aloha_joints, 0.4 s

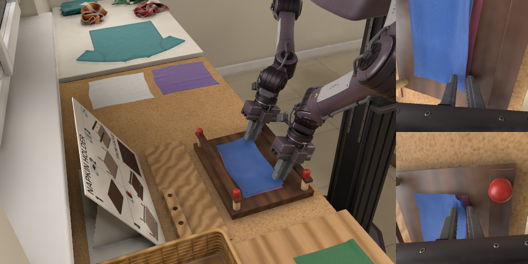R joints -6 25 -61 99 25 -63 130, 314 -52 51, 34 1 -94, -94 -1 -34, 15. L joints 57 40 -127 105 -16 -52 41, 315 150 49, 35 -1 -94, -94 -1 -35, 15. Torso joints 916. Base. Camera 760 884 814, -22 -78 -58, -95 31 -5
[1.000, 0.699, -2.213, 1.841, -0.272, -0.912, 0.710, 0.13, -0.098, 0.431, -1.064, 1.726, 0.431, -1.097, 2.274, 0.14, 0.916, 0.000, 0.000, 0.000]

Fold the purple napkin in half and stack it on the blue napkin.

[1.023, 0.722, -2.218, 1.898, -0.308, -0.933, 0.739, 0.13, -0.097, 0.460, -1.101, 1.778, 0.479, -1.124, 2.263, 0.14, 0.916, 0.000, 0.000, 0.000]
